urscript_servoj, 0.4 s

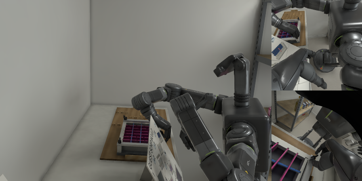R joints 105 5 -88 78 132 -108 -109, 377 20 95, 0 0 -100, -99 -16 0, 11, tips 15 29 124, 15 65 126, 7 44 74, -10 40 66, -21 39 59. L joints 77 83 -31 131 147 -102 11, 178 263 200, -58 5 -81, -34 89 30, 96, tips 15 12 123, 21 -106 124, 4 -106 125, -13 -107 122, -28 -104 102. Torso joints 210. Base. Camera 201 1240 659, 24 -94 -25, -97 -26 4
servoj([1.8288, 0.0933, -1.5424, 1.3674, 2.2995, -1.8876, -1.8992]) # right
rq_move(226) # right
set_thumb([0.015, 0.029, 0.124]) # right
set_index([0.015, 0.065, 0.126]) # right
set_middle([0.007, 0.044, 0.074]) # right
set_ring([-0.010, 0.040, 0.066]) # right
set_little([-0.021, 0.039, 0.059]) # right
servoj([1.3450, 1.4524, -0.5371, 2.2830, 2.5642, -1.7761, 0.1921]) # left
rq_move(0) # left
set_thumb([0.015, 0.012, 0.123]) # left
set_index([0.021, -0.106, 0.124]) # left
set_middle([0.004, -0.106, 0.125]) # left
set_ring([-0.013, -0.107, 0.122]) # left
set_little([-0.028, -0.104, 0.102]) # left
set_torso([0.210])
set_base([0.000, 0.000, 0.0000])

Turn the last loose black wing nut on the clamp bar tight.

servoj([1.7340, 0.1884, -1.4188, 1.4437, 2.2471, -1.7694, -1.5645]) # right
rq_move(227) # right
set_thumb([0.016, 0.029, 0.125]) # right
set_index([0.015, 0.065, 0.125]) # right
set_middle([0.006, 0.044, 0.074]) # right
set_ring([-0.010, 0.040, 0.065]) # right
servoj([1.3422, 1.4527, -0.5392, 2.2841, 2.5615, -1.7741, 0.1902]) # left
set_torso([0.211])
set_base([0.000, 0.000, -0.0001])
